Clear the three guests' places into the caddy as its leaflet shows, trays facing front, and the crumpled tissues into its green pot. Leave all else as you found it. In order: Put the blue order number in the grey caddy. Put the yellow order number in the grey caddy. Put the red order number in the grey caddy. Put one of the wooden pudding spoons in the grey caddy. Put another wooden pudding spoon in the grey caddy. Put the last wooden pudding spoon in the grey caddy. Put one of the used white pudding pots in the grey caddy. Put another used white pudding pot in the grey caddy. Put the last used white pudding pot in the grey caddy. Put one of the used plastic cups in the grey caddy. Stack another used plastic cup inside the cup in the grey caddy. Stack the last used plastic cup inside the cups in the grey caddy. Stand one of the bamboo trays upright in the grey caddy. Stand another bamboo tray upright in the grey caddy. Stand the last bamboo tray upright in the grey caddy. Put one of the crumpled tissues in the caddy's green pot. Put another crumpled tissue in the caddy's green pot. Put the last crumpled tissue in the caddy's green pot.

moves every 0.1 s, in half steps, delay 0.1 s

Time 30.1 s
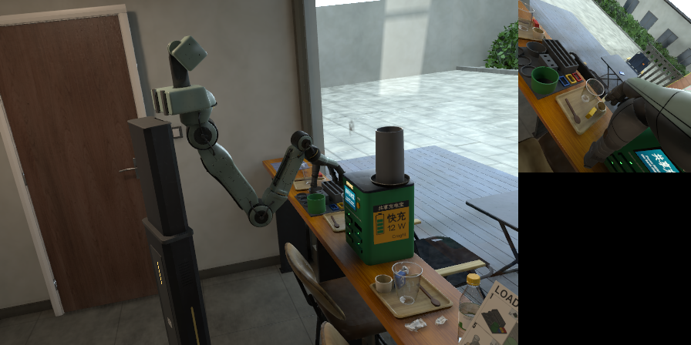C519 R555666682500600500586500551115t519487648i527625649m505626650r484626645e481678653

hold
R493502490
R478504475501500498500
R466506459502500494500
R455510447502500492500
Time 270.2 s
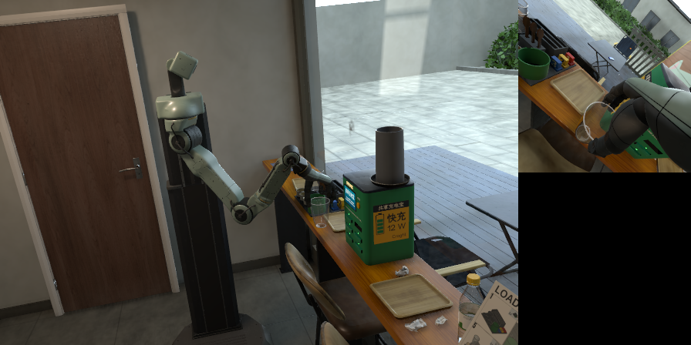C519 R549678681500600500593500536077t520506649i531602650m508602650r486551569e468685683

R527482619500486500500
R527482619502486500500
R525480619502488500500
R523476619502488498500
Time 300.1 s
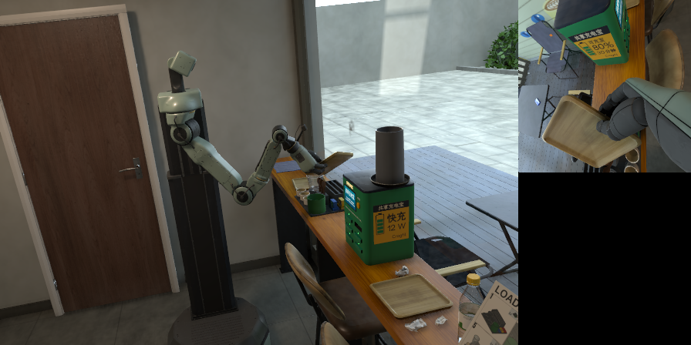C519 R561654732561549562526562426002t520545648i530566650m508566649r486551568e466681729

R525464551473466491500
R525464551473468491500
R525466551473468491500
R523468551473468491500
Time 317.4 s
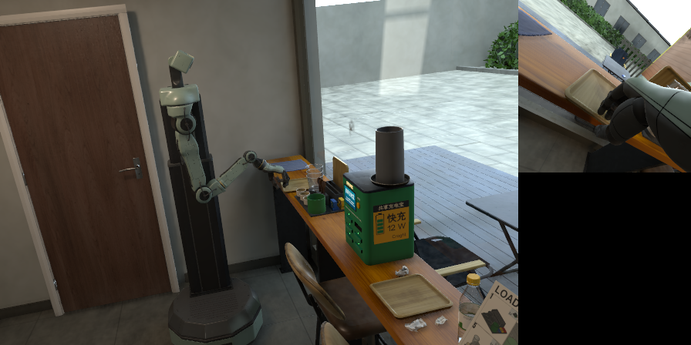C519 R509719842518598501598482509022t519536649i531577651m508577650r487549579e397705804

R472502495i499499499
R480500496
R488500499500498500500i499499499
R496500500
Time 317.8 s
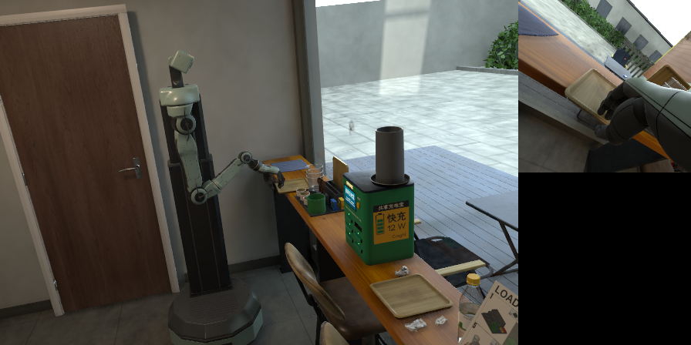C519 R503719841517598501598483511022t519536649i531576650m508577650r487549579e393705802

hold
hold
R500482502496496502500
R500466502492492501500t500499500i500500499m500501500
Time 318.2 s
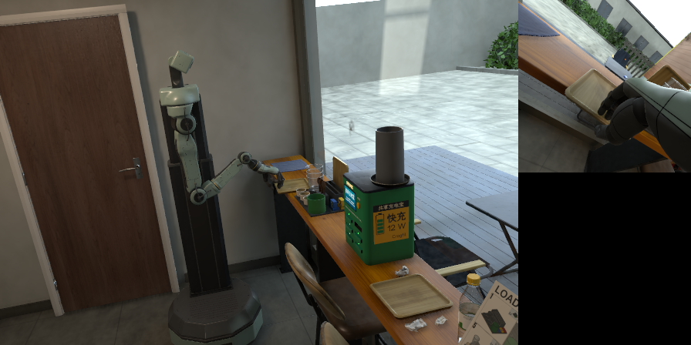C519 R503717842517599500598483514021t519536649i530576650m508577650r487549579e394705802

R500470504486486501500t500495500i500505500m500505500
R499480506480480500500
R497484506474476499500i500505501
R493488505472472501500
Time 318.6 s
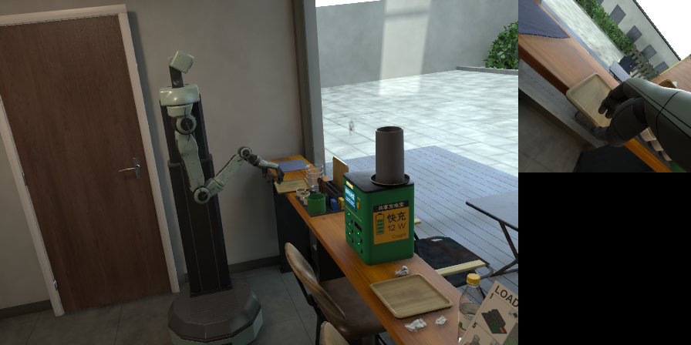C519 R503712842518598488595486529031t519531649i530581650m508581650r487549579e398705805

R493490507470470501500
R495490508470468501500
R493492507468468503500
R491492505468468501500
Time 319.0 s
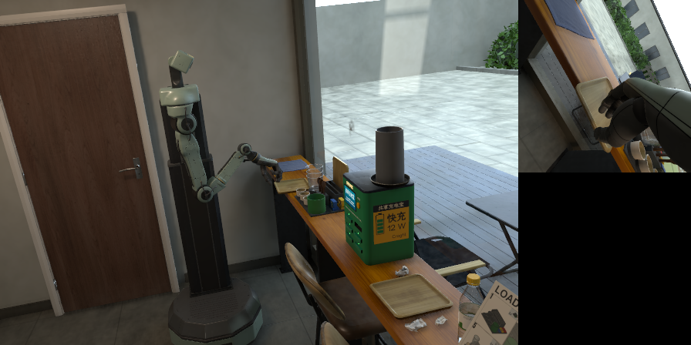C519 R501710843524592468583498556032t519531649i530582650m508582650r487549579e402705807

R491492505470466501500
R491494505470466503500
R491494505470468501500
R491496505470468501500
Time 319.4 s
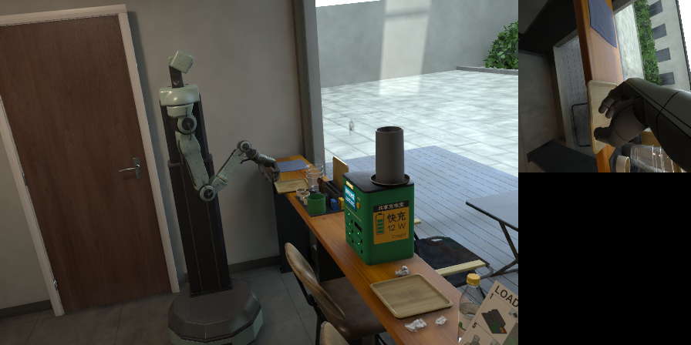C519 R500708843532584456568512572032t519531649i530582650m508582650r487549579e404704809

R489496505472466501500
R490496503472466501500
R488498503472466501500
R488498501472466501500
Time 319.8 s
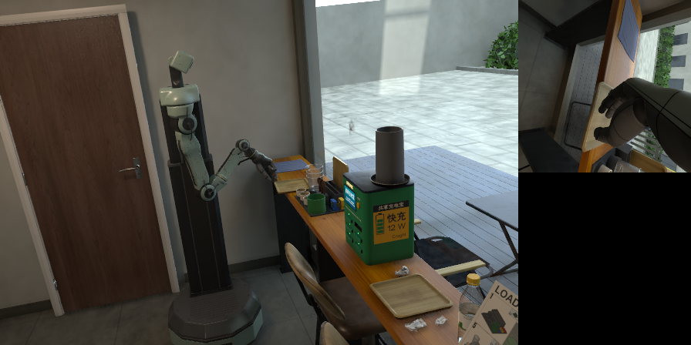C519 R498707844545573448547530583032t519531649i530582650m508582650r487549579e404704810

R488500501470466501500
R486502501470466501500
R486504497472466501500
R486506497472466501500
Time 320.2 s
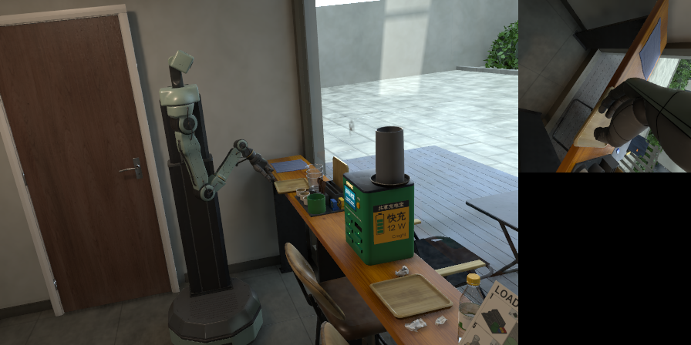C519 R496707843559560447524550583032t519531649i530582650m508582650r487549579e402705809

R488510495472466501500
R492514495474466501500
R494516495474464501500
R496516496472464501500
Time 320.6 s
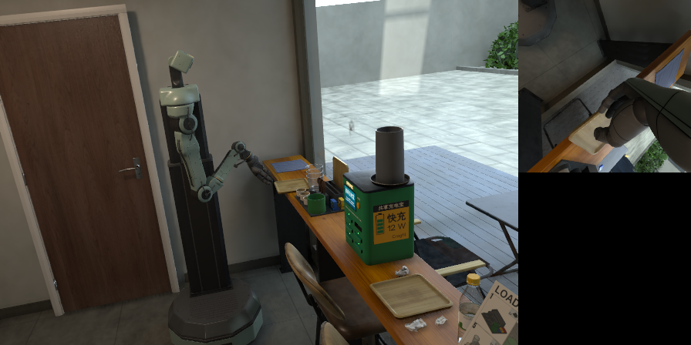C519 R494709843573550453502567574032t519531649i530582650m508582650r487549579e398705807

R497516494472464501500
R497518494474464501500
R497520494474464501500
R497518492474464501500
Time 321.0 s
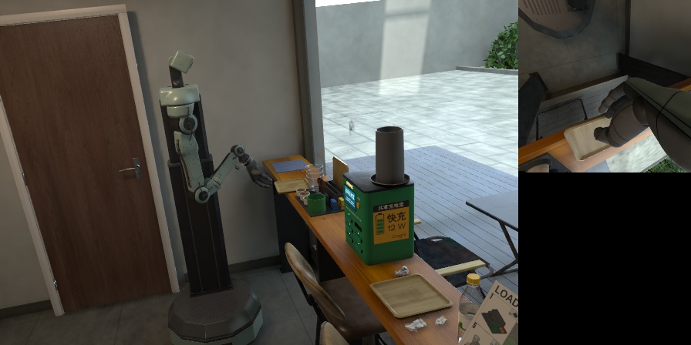C519 R494713842586541468481583553032t519531649i530582650m508582650r487549579e395705804

R499518492474464501500
R499518492474464501500
R499518492474464501500
R501518492476464501500
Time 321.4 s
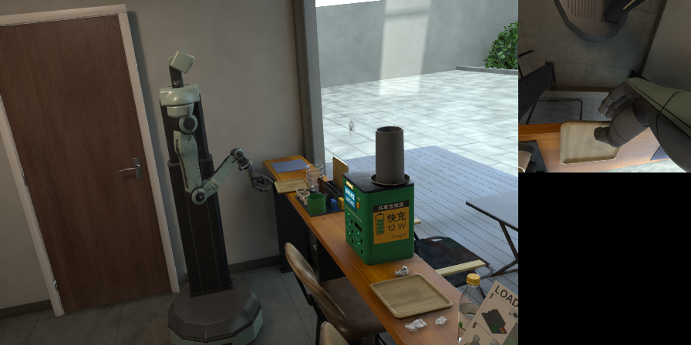C519 R494717841591537483469590531032t519531649i530582650m508582650r487549579e391705801

R501516492478466502500
R501516494478468502500
R503514494482472502500
R505512494486478501500
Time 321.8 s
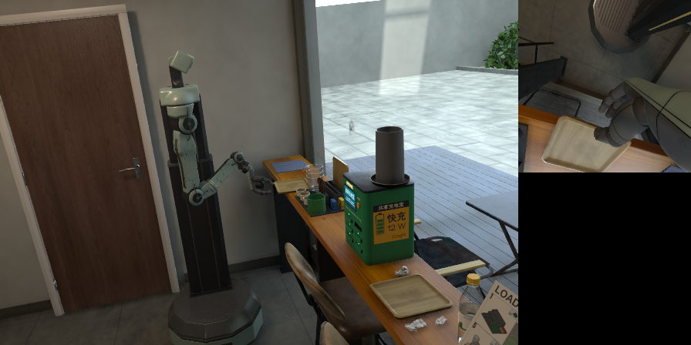C519 R495720840593537500463593507032t519531649i530582650m508582650r487549579e388705799

R508510497488482501500
R508510499490486501500
R506506501
hold
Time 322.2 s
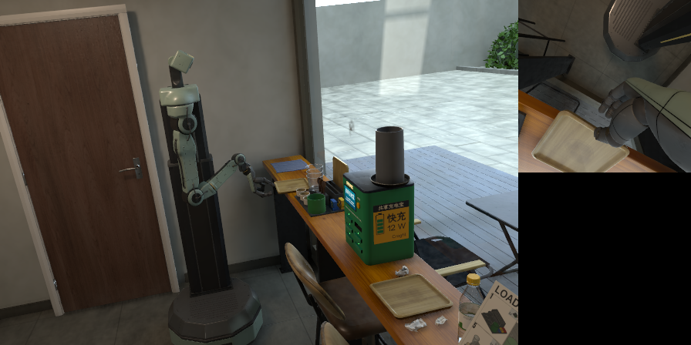C519 R496723840592538507463593497032t519531649i530582650m508582650r487549579e388705799

R500500500500500500500
hold
R502500500
R512500503
R523500508
R529500511
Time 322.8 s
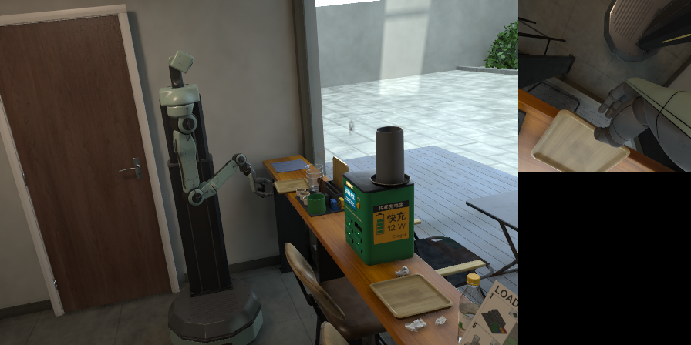C519 R499723841592537507463593497032t519531649i530582650m508582650r487549579e390705801

R531500511
R529502509
R525502507
R520504504
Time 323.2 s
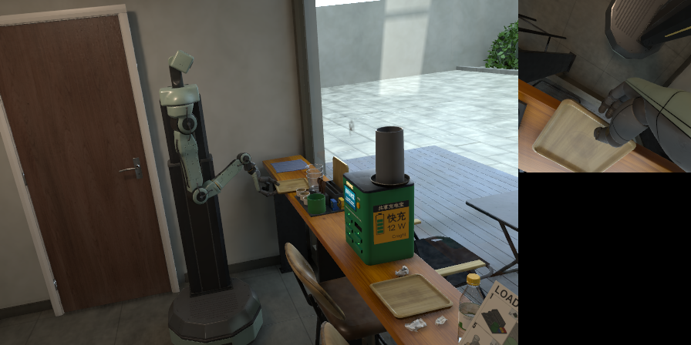C519 R505723843592538507463593497032t519531649i530582650m508582650r487549579e396705804

R514506503
R508502503
R502500500
hold
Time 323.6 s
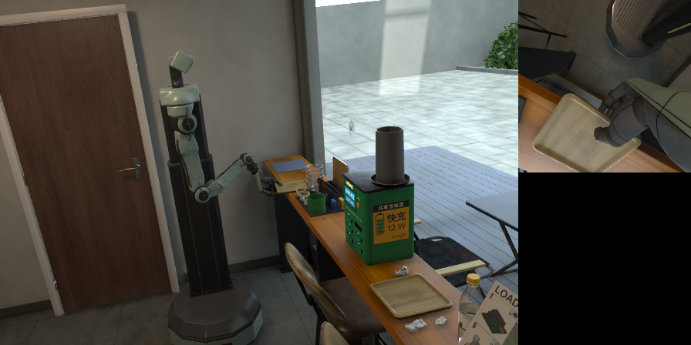C519 R508724844592538507463593497032t519531649i530582650m508582650r487549579e397705805

hold
Rt500503500i500497500m500498500
Rt500507500i500494500m500495500
Ri500494500m500495500
Rt500505500i500494500m500495500
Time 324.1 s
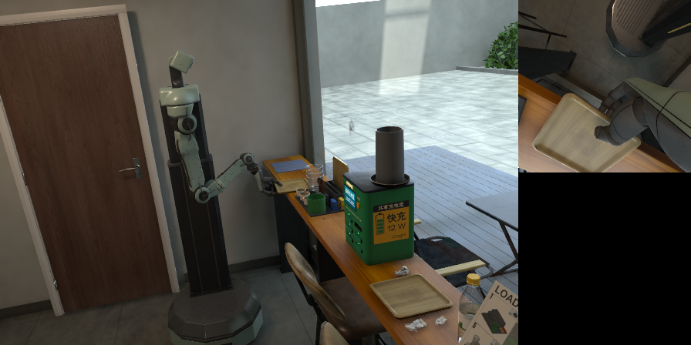C519 R508724844592538507463593497022t519536649i530577650m508578650r487549579e397705805

Rt500505500i500494500m500495500
Rt500505500i500494500m500495500
Rt500505500i500494500m500495500
Rt500505500i500494500m500495500
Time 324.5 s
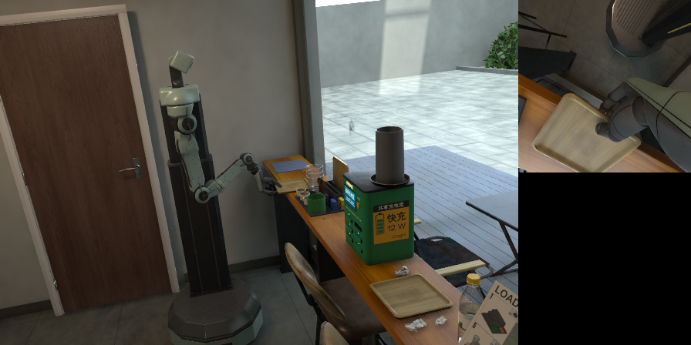C519 R508724844592538507463593497010t519542649i531570650m508572650r487549579e397705805

Rt500500499i500493500m500495500
Rm500494500
Ri500498499m500494500
Rt500502499i500496498m500499499
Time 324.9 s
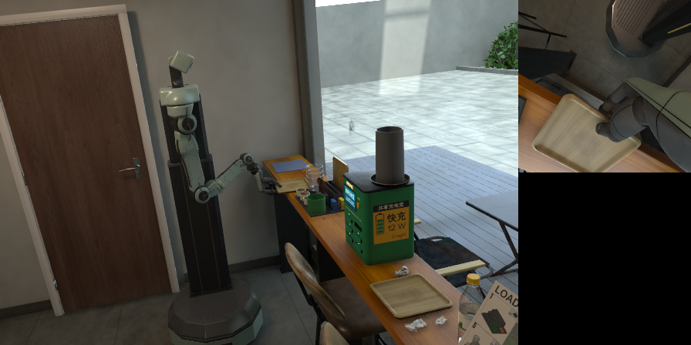C519 R508724844592538507463593497006t519540648i531565651m508565651r487549579e397705805

Rt501512497i499493497m499497497r500500499
Rt502521493i497488496m499493495r500500496
Rt503526491i496486495m499489495
Ri496485495m499489495r500500496
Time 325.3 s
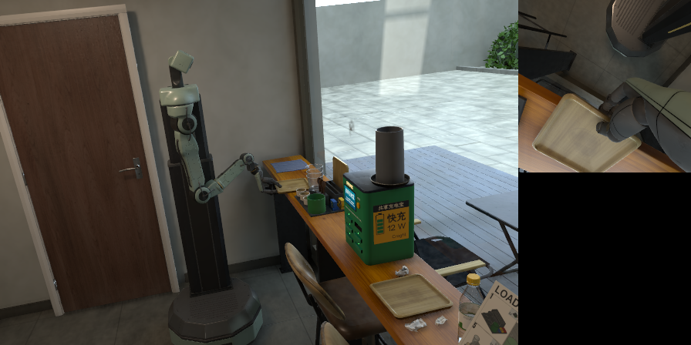C519 R508724844592537507463593497002t519543648i531565651m508565649r487549576e397705805

Ri497485494r500500497
Rr500500497
Rr500501497
R500498500
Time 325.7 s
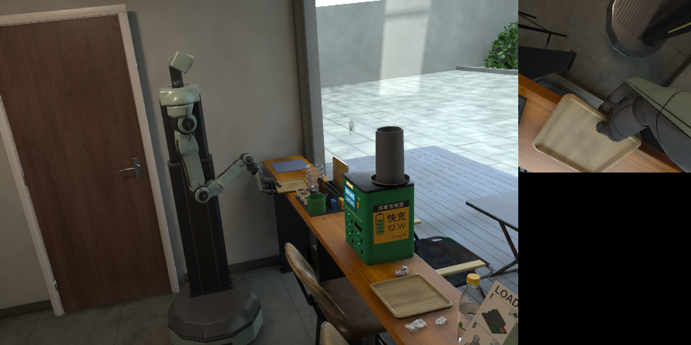C519 R508724844593537507463593497002t519543648i532564651m508565649r487549572e397705805

R500482500r500501497
R498464500500500500500
R494452501504506498500r500501497
R490450503508512499500
